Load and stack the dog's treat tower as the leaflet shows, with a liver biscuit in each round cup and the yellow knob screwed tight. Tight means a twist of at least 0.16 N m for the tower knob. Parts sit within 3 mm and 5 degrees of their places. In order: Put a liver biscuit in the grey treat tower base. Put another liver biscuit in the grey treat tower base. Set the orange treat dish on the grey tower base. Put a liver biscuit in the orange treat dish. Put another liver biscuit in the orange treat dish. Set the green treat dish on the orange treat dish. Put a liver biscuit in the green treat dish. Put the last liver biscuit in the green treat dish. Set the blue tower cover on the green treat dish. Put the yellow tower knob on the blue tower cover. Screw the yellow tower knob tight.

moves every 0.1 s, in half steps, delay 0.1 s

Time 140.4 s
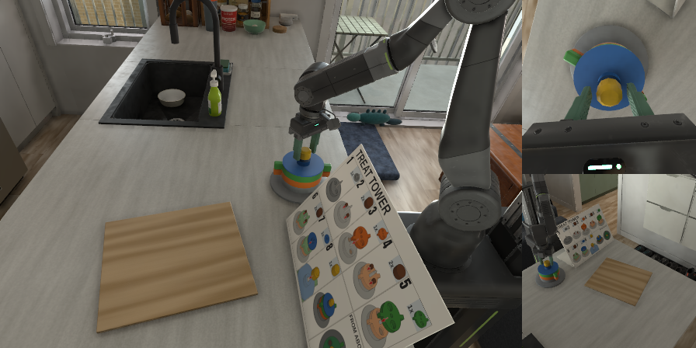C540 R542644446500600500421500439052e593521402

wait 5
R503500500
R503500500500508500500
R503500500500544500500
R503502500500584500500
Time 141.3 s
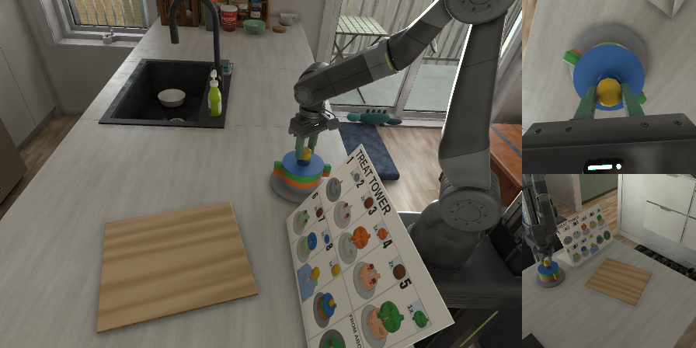C540 R542644446500600500419500441037e593521402

R503502500500604500500
R503502500500608500500
R503502500500608500500
R503502500500608500500
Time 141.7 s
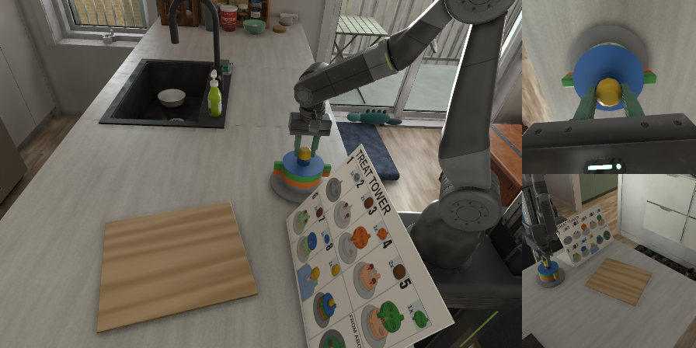C540 R542644446500600500400500506037e593521402

R503502500500608500500
R501502499500608500500
R501502499500608500500
R501502499500608500500
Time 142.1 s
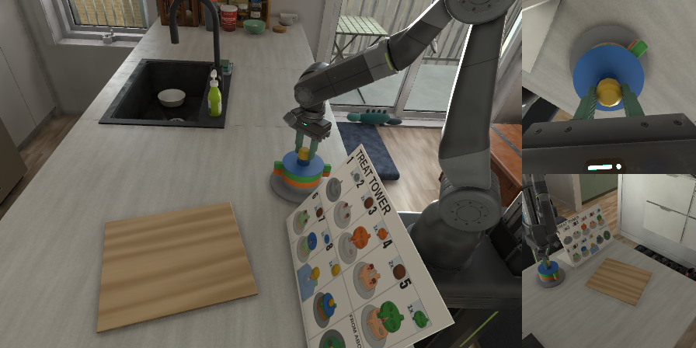C540 R542644446500600500435500576037e593521402

R503502500500608500500
R503502500500608500500
R503502500500608500500
R503502500500608500500
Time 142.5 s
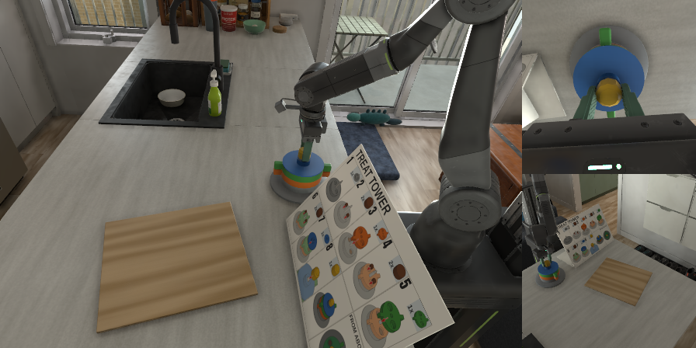C540 R542644446500600500509500600037e593521402

R503502500500608500500
R503502500500608500500
R503502500500608500500
R503502500500608500500
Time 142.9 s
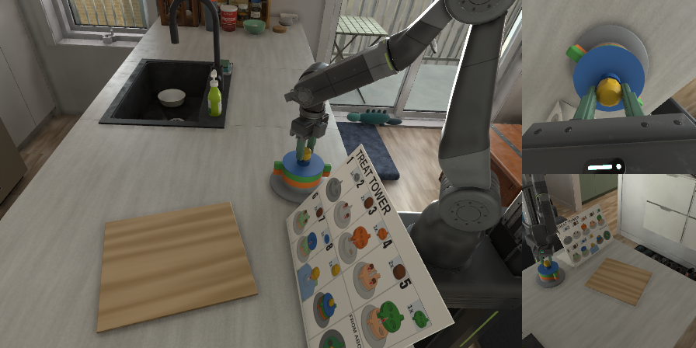C540 R542644446500600500577500563037e593521402

R503502500500608500500
R503502500500610500500
R503502500500610500500
R503502500500608500500
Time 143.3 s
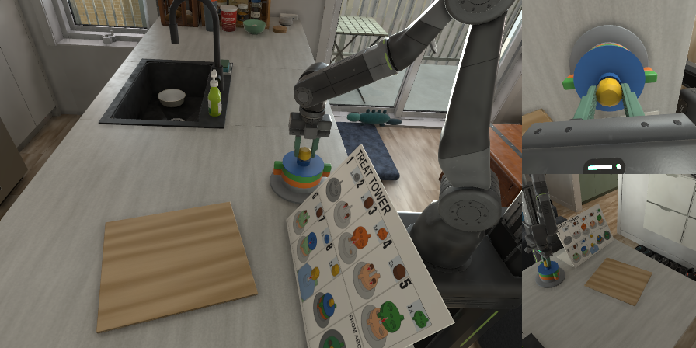C540 R542644446500600500599500488037e593521402

R503502500500608500500
R503502500500608500500
R503502500500608500500
R503502500500600500510
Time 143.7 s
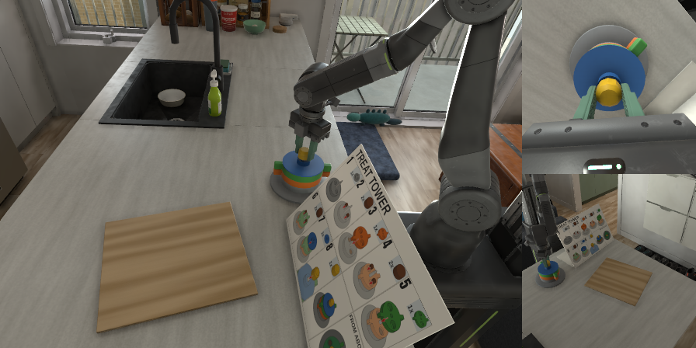C540 R542644446500600500561500421037e593521403

R503502500500564500508
R503502500500524500500
hold
hold
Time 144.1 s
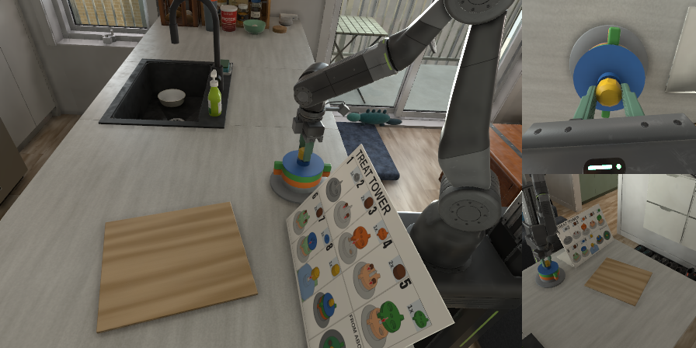C540 R542644446500600500517500402042e593521403

hold
R501498499
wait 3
R501498499500454500500
R501498499500408500500
